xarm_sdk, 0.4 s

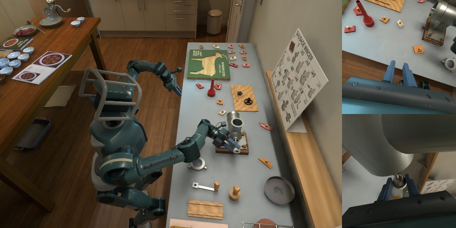R 626 -110 141, 67 -71 -22, 26 -5 96, 34. L 388 291 230, 49 -7 -87, -13 -99 0, 21. Base. Camera 246 -717 1118, 5 68 -73, 99 -13 -5
right.set_servo_cartesian([625.8, -110.4, 140.9, 102.6, 8.7, 45.1])
right.set_gripper_position(263)
left.set_servo_cartesian([388.3, 290.8, 230.1, 179.9, -29.8, -7.4])
left.set_gripper_position(165)
base.move(0.0, 0.0, 0.0)

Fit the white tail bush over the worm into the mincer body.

right.set_servo_cartesian([631.9, -86.8, 140.9, 103.0, 8.3, 45.7])
right.set_gripper_position(213)
left.set_servo_cartesian([388.3, 291.0, 230.0, 179.9, -29.8, -7.4])
base.move(0.0, 0.1, 0.0)
